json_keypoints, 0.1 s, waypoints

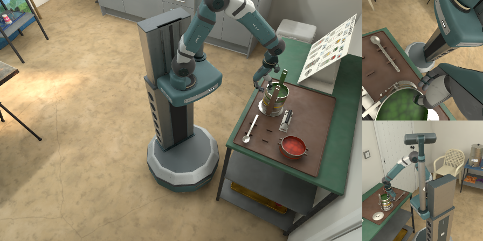R 308 337 936, 43 31 -85, -65 -55 -53, 23, tips 15 28 124, 21 66 126, 4 66 125. Base. Camera 844 -477 1841, -53 30 -79, 54 84 -4
{"arm": {"points": [256.4, 299.6, 1037.7, 321.6, 349.1, 947.4, 293.5, 325.5, 924.5], "thumb": [15.2, 27.6, 124.4], "index": [21.1, 65.6, 125.7], "middle": [3.7, 66.2, 125.1]}, "base": [0.0, 0.0, 0.000]}

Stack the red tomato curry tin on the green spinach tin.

{"arm": {"points": [255.4, 298.8, 1038.7, 321.5, 349.1, 949.5, 293.7, 325.9, 926.2], "thumb": [15.1, 27.8, 124.4], "index": [21.1, 65.4, 125.7], "middle": [3.8, 66.4, 125.0]}}
